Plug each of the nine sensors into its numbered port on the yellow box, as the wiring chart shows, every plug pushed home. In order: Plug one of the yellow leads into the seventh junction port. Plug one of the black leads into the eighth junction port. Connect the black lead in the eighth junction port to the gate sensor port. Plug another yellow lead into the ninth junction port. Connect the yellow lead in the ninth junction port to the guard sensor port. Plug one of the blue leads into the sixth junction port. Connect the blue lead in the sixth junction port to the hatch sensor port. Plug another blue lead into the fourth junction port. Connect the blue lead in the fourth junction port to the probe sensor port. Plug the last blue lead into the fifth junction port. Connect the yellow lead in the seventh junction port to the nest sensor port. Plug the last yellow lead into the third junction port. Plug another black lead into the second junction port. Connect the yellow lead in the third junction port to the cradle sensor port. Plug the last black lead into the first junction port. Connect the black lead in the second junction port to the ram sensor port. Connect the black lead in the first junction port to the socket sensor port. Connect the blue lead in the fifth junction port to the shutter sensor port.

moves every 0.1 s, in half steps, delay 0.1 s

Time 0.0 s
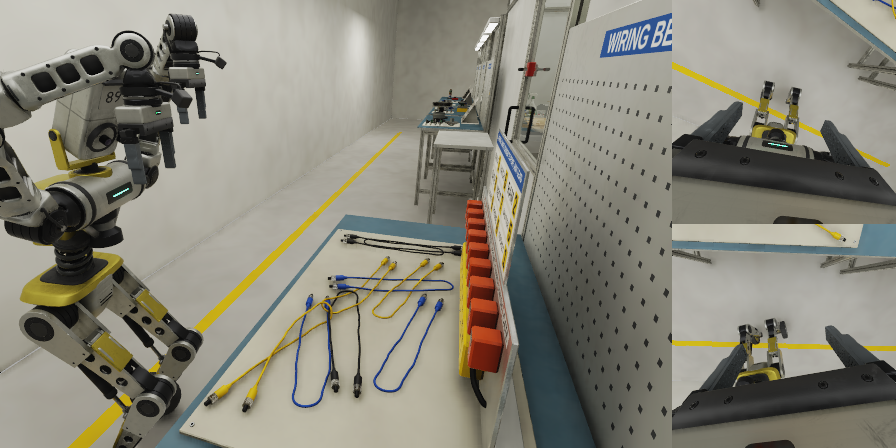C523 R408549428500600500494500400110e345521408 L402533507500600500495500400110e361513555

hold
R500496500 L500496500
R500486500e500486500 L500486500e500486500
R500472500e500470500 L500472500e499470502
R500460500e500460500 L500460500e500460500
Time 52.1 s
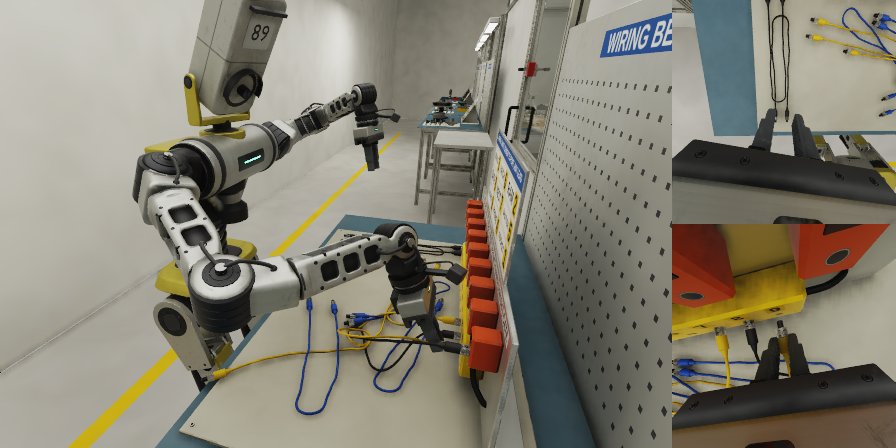C523 R543619385540591487469500405014e457572359 L526571529517598490450500414024e479542591

hold
hold
R505500497
R512500495498500499500
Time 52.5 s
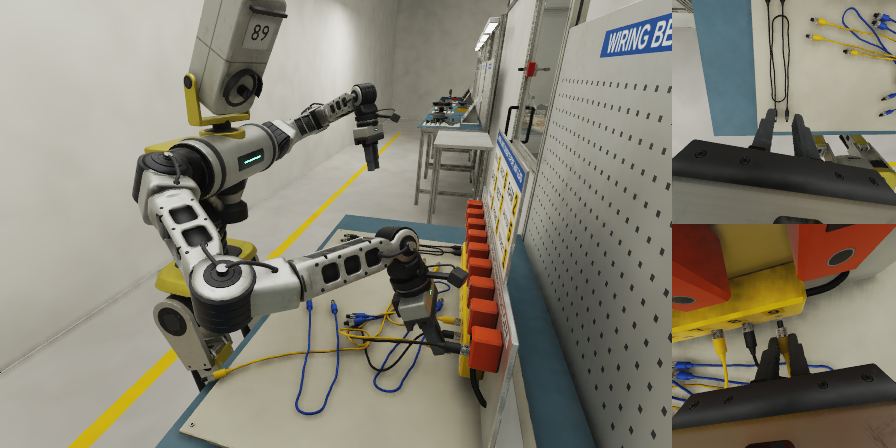C523 R544620385540591487469500405014e457572360 L526571529517598490450500414024e479542591

R518500495
R519500494
R520498492
R522498490
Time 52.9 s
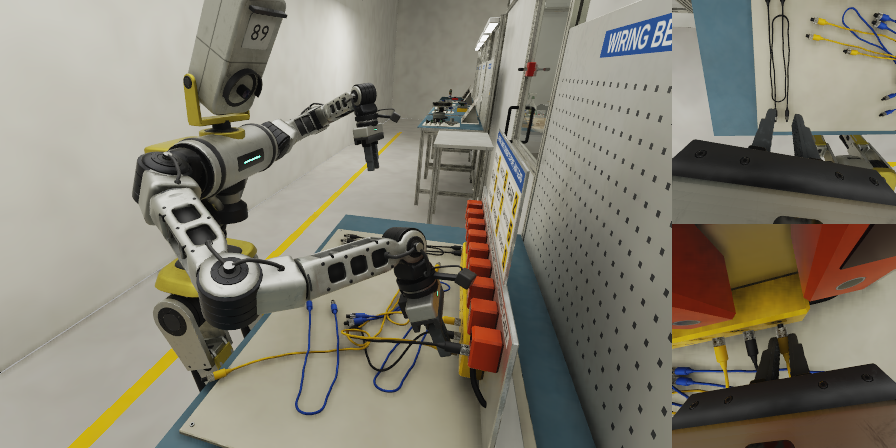C523 R546620384540591487469500405014e459572361 L526571529517598490450500414024e479542591

R521498492
hold
R515498494
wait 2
R505498497
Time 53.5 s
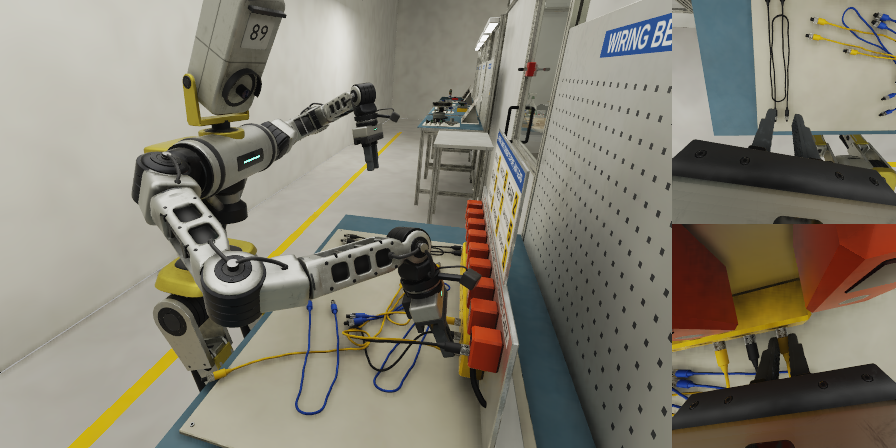C523 R547620384539591487469499405014e460572362 L525571529517598490450500414024e479542591

R498498499
R496498501
R497498501501500498514
R497498501500500500510
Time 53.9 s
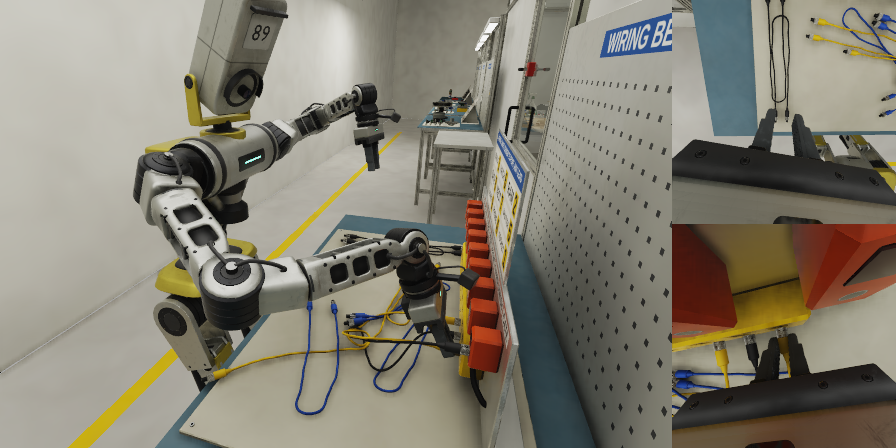C523 R547620384541590487469500405025e459572361 L526571529517598490450500414024e479542591

hold
hold
R498496499
R491474501
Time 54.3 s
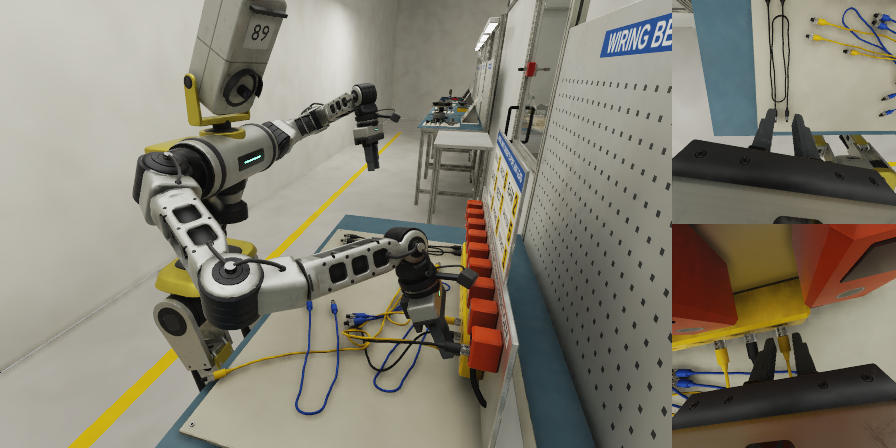C523 R547619384540590486469499405024e459572361 L526571529517598490450500414024e479542591

R484446505500498500500
R477416505500492500500
R472396501500486500500e483452474
R463390503500474500500
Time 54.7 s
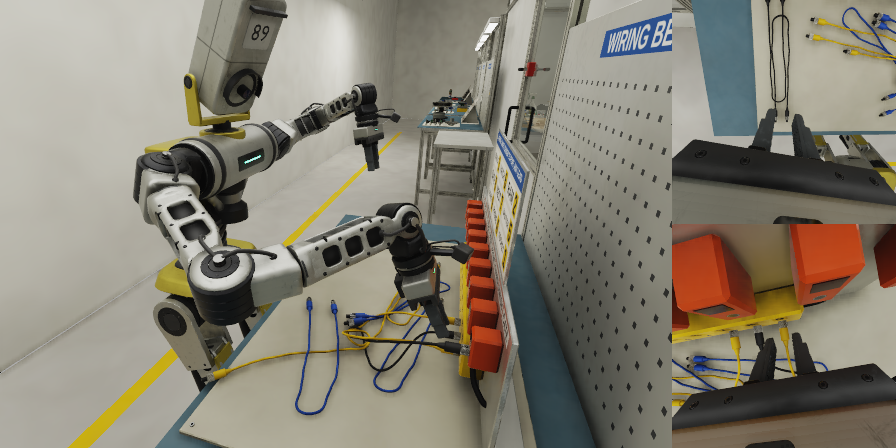C523 R543606385541590488473500404024e458568359 L526571529517598490450500414024e479542591

R454398504500460500500
R444436505499440502500
R437478507499424502500
R432504507501418503500
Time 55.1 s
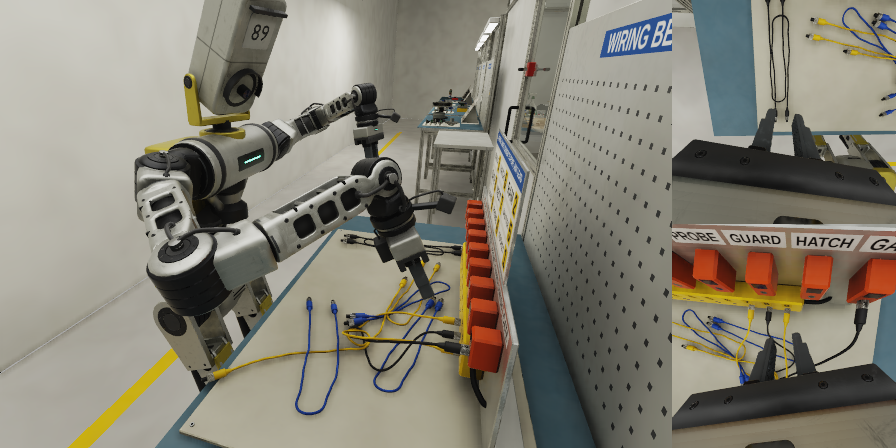C523 R531588386542590506516499401024e447560350 L526571529517598490450500414024e479542591

R430514509501416503500
R428520508500416500500
R429524506500416500500
R427526506499416502500
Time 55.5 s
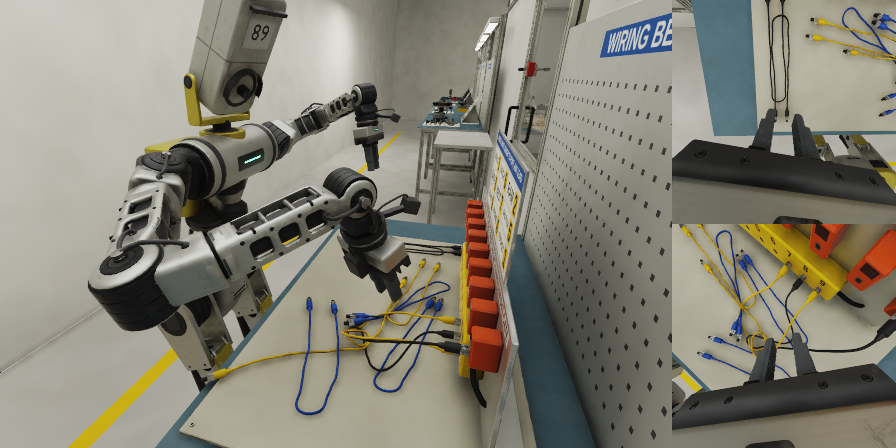C523 R517591387533591527565500424024e436561346 L526571529517598490450500414024e479542591

R427528504499416502500
R427530504500416500500
R426530501500418500500e478496495
R424530500497418501500e484498497
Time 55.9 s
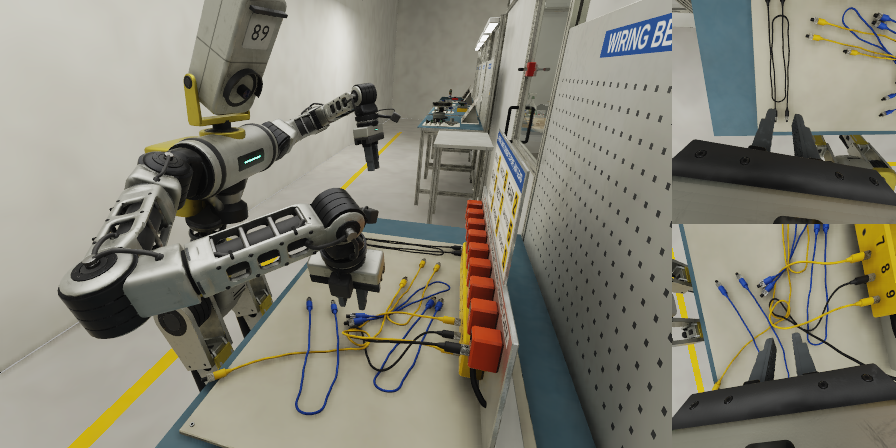C523 R499598388507591542599500483024e427562344 L526571529517598490450500414024e479542591

R425528499498416499500e487506500
R425526497500416500500e492502499
R426522495500416500500
R426516495497416501500
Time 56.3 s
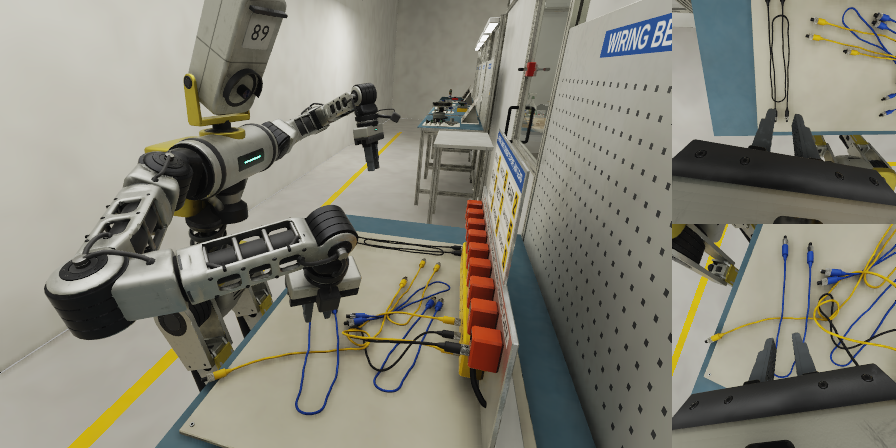C523 R485603388485591539593500537024e425562344 L526571529517598490450500414024e479542591

R426514495498416499500
R427510493500418500500
R429506492500418500500
R432506490498418499500
